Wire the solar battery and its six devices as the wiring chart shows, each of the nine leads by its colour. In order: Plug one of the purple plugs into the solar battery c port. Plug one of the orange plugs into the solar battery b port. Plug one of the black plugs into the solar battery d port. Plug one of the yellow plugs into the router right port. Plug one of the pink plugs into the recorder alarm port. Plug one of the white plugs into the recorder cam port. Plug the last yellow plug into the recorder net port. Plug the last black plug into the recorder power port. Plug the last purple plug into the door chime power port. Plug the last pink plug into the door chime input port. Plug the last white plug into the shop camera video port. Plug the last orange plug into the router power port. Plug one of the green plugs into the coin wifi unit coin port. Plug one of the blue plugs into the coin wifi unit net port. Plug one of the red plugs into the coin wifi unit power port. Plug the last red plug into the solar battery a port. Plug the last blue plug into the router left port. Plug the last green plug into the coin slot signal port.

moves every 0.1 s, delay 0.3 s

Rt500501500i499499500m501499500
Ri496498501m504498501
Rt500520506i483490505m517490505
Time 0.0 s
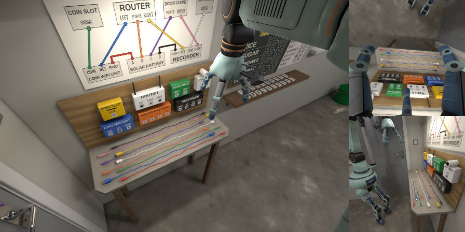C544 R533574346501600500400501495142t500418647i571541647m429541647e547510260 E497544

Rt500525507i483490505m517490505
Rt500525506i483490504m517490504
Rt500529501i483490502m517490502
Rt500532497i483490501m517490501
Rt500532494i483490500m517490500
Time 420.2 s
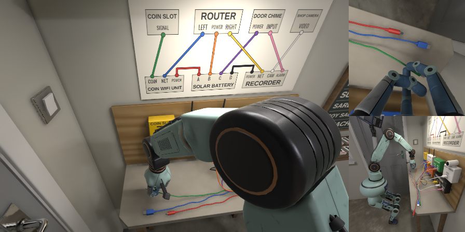C534 R480646334495600501401494515012t500528599i506503645m493503645e524530279 E492534

R497494505500519500500
R497494506500518500500
R496493506500518500500
R496494506500518500500
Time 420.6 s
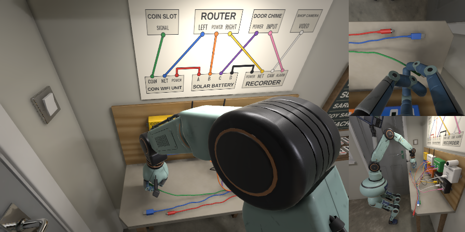C534 R478643337495600503409494542012t500528600i506503645m493503645e524529279 E492534

R496494507500518500500
R496494507500518500500
R495494507500518500500
R495494507500518500500
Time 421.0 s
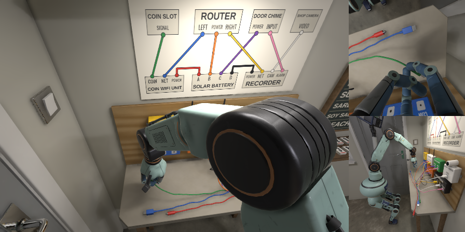C534 R477640339496600504424494565012t500528599i506503645m493503645e523530279 E492534

R495494508500518500500
R496494507500518500500
R496494507500518500500
R495495507500518500500
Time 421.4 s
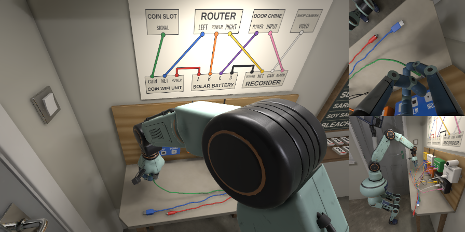C534 R475637343497600505445494583012t500528600i506503645m493503645e522531280 E492534

R495495510500518500500
R494495518500516500500
R494497525500514500500
R495500526500508500500
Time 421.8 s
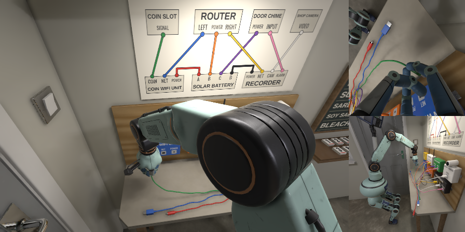C534 R473635346499600505470495595012t500528599i506503645m493503645e521532281 E492534

R497501522500503500500
R499501513
hold
hold
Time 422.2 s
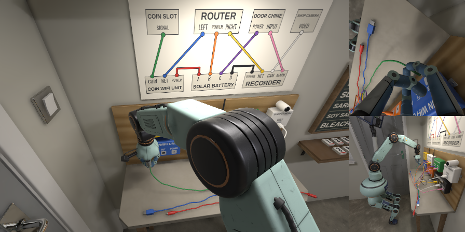C534 R470634356500600505486495599012t500528599i506504645m493503645e518538286 E492534

hold
R502502502
R504504504501501500500
R505505504
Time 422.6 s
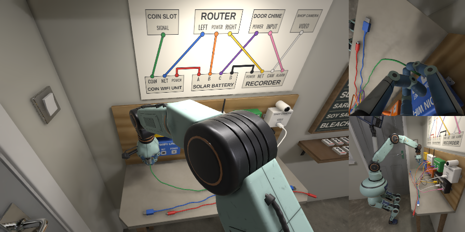C534 R470634358500600505487495599012t500528600i506504645m493503645e517540289 E492534

R504505504
R503504504
R503503504
R502502503
